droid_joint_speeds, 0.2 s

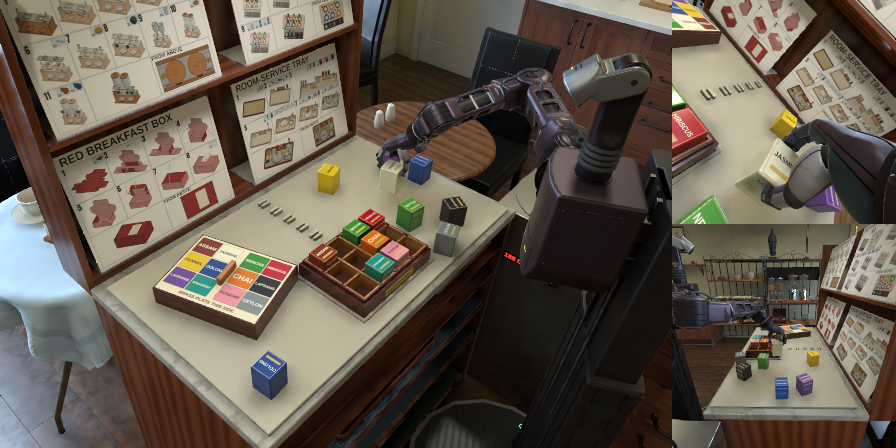R joints 105 81 -114 124 53 -63 67, 450 -324 157, 0 0 -100, 97 -23 0, 47, tips 13 9 104, 20 68 105, 5 68 105, -8 35 48, -18 35 43. Torso joints 739. Base. Camera 277 918 994, 19 -74 -64, -96 -28 3

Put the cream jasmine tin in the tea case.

[0.15, -0.83, -0.13, 0.11, -0.06, -0.49, 1.03, 0.60, 0.000, 0.000, 0.000, 0.000, 0.000, 0.000, 0.000, 0.000, 0.000, 0.000, 0.000, 0.000, 0.000, 0.000, 0.000, -0.006, 0.000, 0.000, 0.00]
